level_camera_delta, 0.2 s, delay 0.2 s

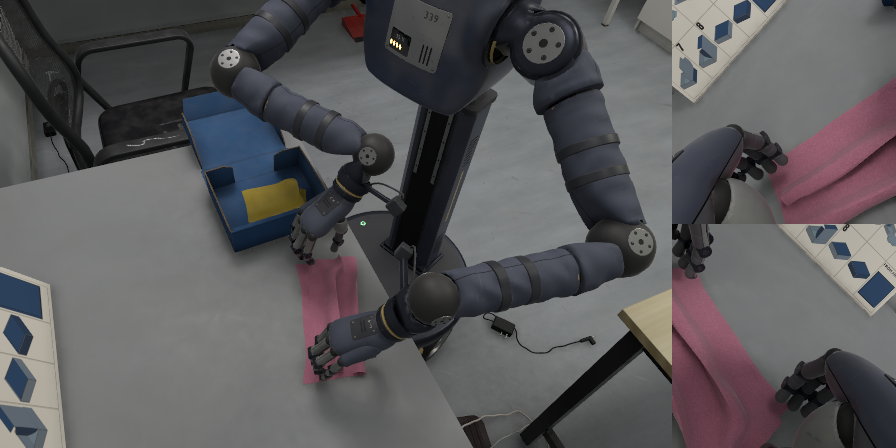R 18 788 579, 0 100 -1, -85 0 -52, 38, tips 15 20 125, 21 73 125, 4 73 125, -12 73 122, -28 76 109. L 63 798 376, -2 100 1, 99 1 10, 72, tips 15 -3 124, 21 -90 125, 4 -91 125, -13 -91 122, -27 -90 109. Base. Camera 1633, 4 77 64, 100 -6 0

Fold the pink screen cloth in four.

R493494499500484500502t500499500i500501500m500501501r500501500l500501500 L494494516500501500474t500486500i500513500m500513500r500513500l500512500 B500500500
